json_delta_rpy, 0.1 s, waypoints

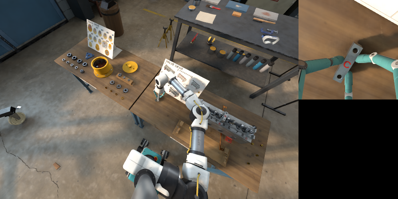R 584 180 27, 0 0 -100, -20 -98 0, 25, tips 0 -15 201, 17 11 199, -17 11 199. Base. Camera 98 27 1009, 39 20 -90, 46 -89 0

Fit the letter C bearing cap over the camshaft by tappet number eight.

{"arm": {"position": {"x": -0.4, "y": -33.2, "z": 59.0}, "rotation": {"roll": 0.1, "pitch": -0.1, "yaw": -0.7}, "grip": 0.06, "thumb": {"thumb_x": 0.0, "thumb_y": 10.7, "thumb_z": -4.1}, "index": {"index_x": -3.2, "index_y": -9.4, "index_z": -1.9}, "middle": {"middle_x": 2.9, "middle_y": -9.6, "middle_z": -1.9}}, "base": {"forward": 0.1, "left": -0.4, "turn_left": 0.0}}
